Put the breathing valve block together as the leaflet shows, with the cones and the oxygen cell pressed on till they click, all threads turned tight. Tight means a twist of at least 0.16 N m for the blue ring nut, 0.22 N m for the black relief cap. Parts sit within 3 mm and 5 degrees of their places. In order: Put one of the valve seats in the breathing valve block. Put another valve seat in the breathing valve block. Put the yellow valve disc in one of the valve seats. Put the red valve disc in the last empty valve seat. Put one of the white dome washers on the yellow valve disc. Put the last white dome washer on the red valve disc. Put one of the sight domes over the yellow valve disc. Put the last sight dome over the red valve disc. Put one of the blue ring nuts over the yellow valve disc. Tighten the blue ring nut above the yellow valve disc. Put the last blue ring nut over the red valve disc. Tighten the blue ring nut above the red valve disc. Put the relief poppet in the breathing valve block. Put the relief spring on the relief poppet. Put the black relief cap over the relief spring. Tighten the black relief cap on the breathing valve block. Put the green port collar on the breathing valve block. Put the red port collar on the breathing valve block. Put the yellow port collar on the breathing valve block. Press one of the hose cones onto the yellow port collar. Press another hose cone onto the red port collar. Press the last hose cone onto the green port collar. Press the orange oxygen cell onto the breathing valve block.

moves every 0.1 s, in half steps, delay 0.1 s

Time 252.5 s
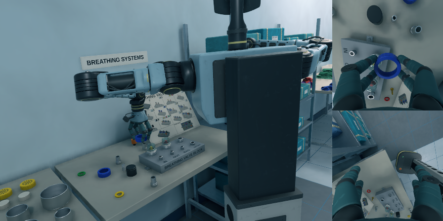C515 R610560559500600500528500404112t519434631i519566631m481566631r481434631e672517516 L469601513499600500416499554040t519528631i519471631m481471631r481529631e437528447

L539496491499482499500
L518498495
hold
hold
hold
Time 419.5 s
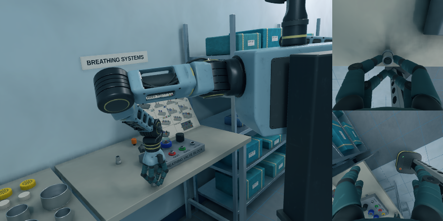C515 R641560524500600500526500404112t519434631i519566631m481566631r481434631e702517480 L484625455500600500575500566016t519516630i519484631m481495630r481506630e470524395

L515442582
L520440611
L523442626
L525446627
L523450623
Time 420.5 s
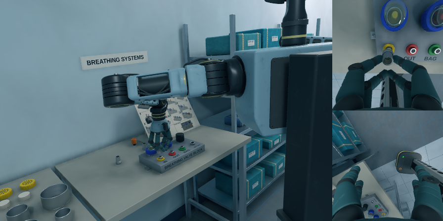C515 R641560524500600500526500404112t519434631i519566631m481566631r481434631e702517480 L490607492500600499575500566016t519516630i519484631m481495630r481506630e466529422

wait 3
L500498497
hold
hold
L499508496
L498516493
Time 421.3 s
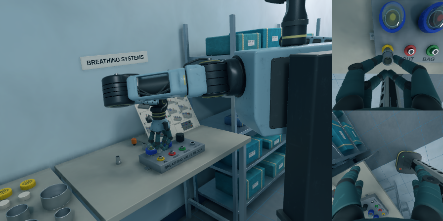C515 R641560524500600500526500404112t519434631i519566631m481566631r481434631e702517480 L490606492500600500575500566016t519516630i519484631m481495630r481506630e466529422

L500524494
L500526494
L500526497
L501524499
L501518499
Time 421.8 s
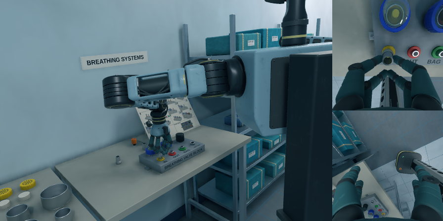C515 R641560524500600500526500404112t519434631i519566631m481566631r481434631e702517480 L490612491500600500575500566016t519516630i519484631m481495630r481506630e467530423

L501514499
L500508497
hold
hold
Lt500489496i500519492m500516491r500483491
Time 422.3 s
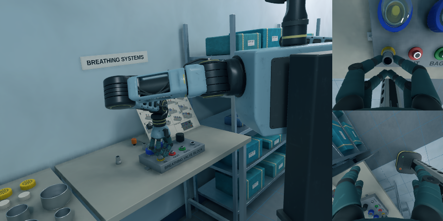C515 R641560524500600500526500404112t519434631i519566631m481566631r481434631e702517480 L490614491500600500575500566016t519517630i519484631m481495630r481506630e467531424

Lt500476488i500536477m500533475r500467475
L500506497t500464476i500548456m500544453r500455453
L501510499t500462473i500550450m500545447r500454448
L501516499r500455448
L500520497m500545447
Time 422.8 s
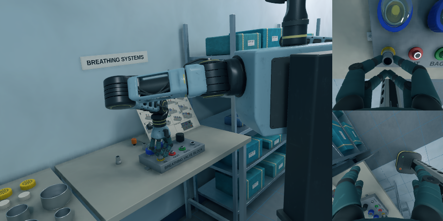C515 R641560524500600500526500404112t519434631i519566631m481566631r481434631e702517480 L490615491500600500575500566013t519515629i519485630m481496630r481504629e467531424

L500524497
L499528499t500464475
L497534497
L499536496
L499534496
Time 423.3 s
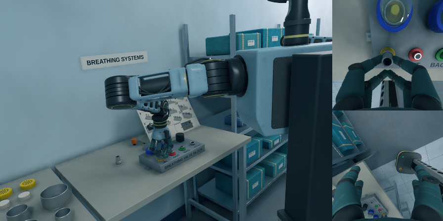C515 R642560524500600500526500404112t519434631i519566631m481566631r481434631e702517480 L490616492498600502575500566013t518514628i519485630m481496630r481504629e467532425

hold
hold
L497518494
L497506494
L496498496
L497494494
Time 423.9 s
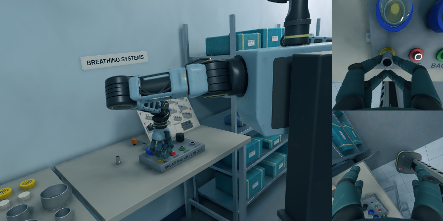C515 R641560524500600500526500404112t519434631i519566631m481566631r481434631e702517480 L490616492498600502575500566013t518514628i519485630m481496630r481504629e467532425

L497494494
L499494496
hold
hold
L499494496
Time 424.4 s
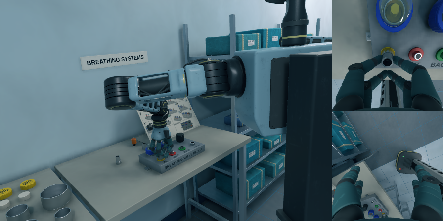C515 R641560524500600500526500404112t519434631i519566631m481566631r481434631e702517480 L490616492500600500575500566013t518514629i519485630m481496630r481504629e467531424

L499492496
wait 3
Lt500479490i500533481m500530478r500471479
Lt500499500i500499500m500499500r500499500
Lt500502500i500498500m500498500r500502500
Lt500504500i500496500m500496500r500504500
Lt500506500i500493500m500489500r500513500
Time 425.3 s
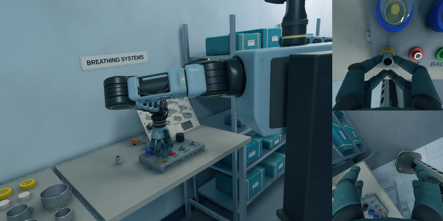C515 R641560524500600500526500404112t519434631i519566631m481566631r481434631e702517480 L490615491500600500575500566019t518518630i519483631m481493631r481506630e467531424

Lt500508500i500494500m500486500r500514500
Lt500509501i500497500r500513501
Lt500502501i500499500m500492500
L501490499t500497501
L501472499
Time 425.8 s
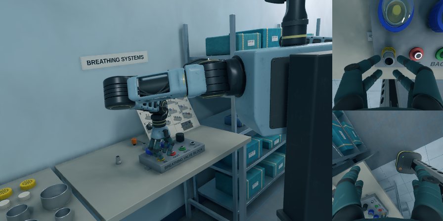C515 R641560524500600500526500404112t519434631i519566631m481566631r481434631e702517480 L490615491500600500575500566033t518527631i519477631m481479631r481521631e467531424

L513446504500502500500t500500501i500497500m500496500r500504500
L531418514500506500500t500502500
L561414529500514500500t500502500e502486535
L590432545500520500500e508490569
L611460558500524500500e517498597
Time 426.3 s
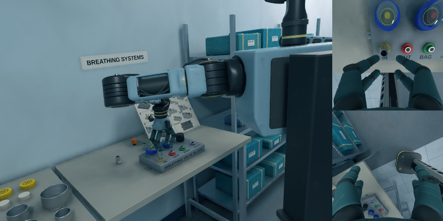C515 R641560524500600500526500404112t519434631i519566631m481566631r481434631e702517480 L496602494500600500578500563034t518525631i519475631m481475631r481525631e467529427

L621484562500526500500e527504613
L625498563500526500500e537508617
L625508563500524500500e550510621
R501498496 L611512555501520499500e553506607
L586512541e547506581
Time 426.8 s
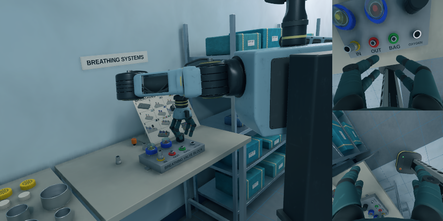C515 R641560524500600500526500404112t519434631i519566631m481566631r481434631e702517480 L521600508499600500588501548034t518525631i519475631m481474631r481525631e475530451

L554508525501508499500e532504550
L526502511e517504525
L509500503e507504510
L501500499501500499500
hold
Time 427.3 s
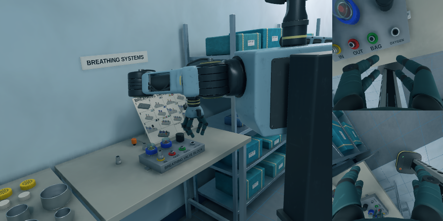C515 R641560524500600500526500404112t519434631i519566631m481566631r481434631e702517480 L530601512500600500590500543034t518525631i519475631m481474631r481525631e479531457

hold
B501501500
B504505500
B510514500
B518524499
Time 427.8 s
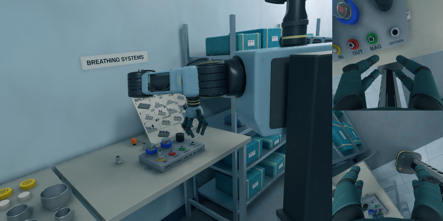C515 R640560525500600500526500404112t519434631i519566631m481566631r481434631e700517481 L530601513500600500590500543034t518525631i519475631m481474631r481525631e476531458

B525534499
B531542499
B536549499
B539552499
B540554499
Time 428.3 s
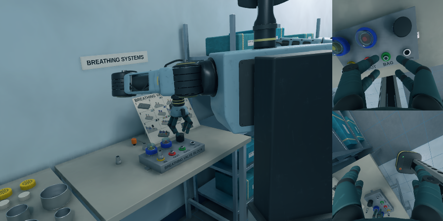C515 R618560537500600500526500403112t519434631i519566631m481566631r481434631e676517494 L507601525500600500590500543034t518525631i519475631m481474631r481525631e453531472

B540554499
B539552499
B536548499
B531542499
B525534499
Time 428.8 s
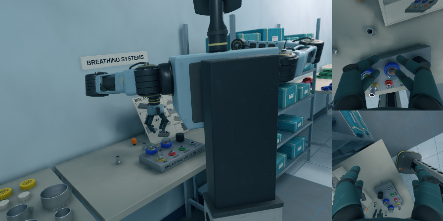C515 R591560552500600500526500403112t519434631i519566631m481566631r481434631e653517507 L481601540500600500590500543034t518525631i519475631m481474631r481525631e429531485

B518524500
B511514500
hold
hold
hold
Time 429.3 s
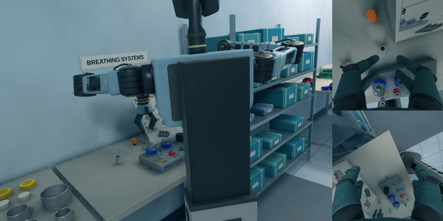C515 R579560558500600500526500403112t519434631i519566631m481566631r481434631e641517513 L469601547500600500590500543034t518525631i519475631m481474631r481525631e417531492

hold
hold
hold
hold
hold
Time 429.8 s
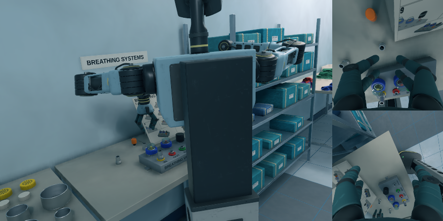C515 R580560558500600500526500403112t519434631i519566631m481566631r481434631e641517513 L469601547500600500590500543034t518525631i519475631m481474631r481525631e417531492

hold
hold
hold
L496512496
L491528494
